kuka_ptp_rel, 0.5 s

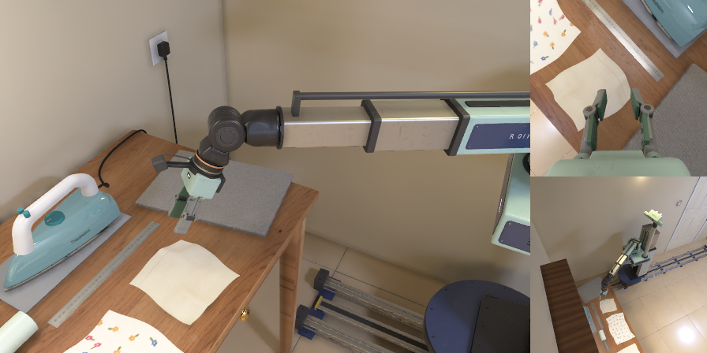R joints -36 94 153 153 8 -65 164, 745 531 99, 32 38 -87, 76 -65 0, 39. Torso joints 518. Base. Camera 257 1066 778, 37 -69 -63, -88 -47 0

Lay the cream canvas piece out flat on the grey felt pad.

PTP_REL {A1 -0.46, A2 -4.24, A3 4.5, A4 4.5, A5 0.05, A6 4.25, A7 -0.13}
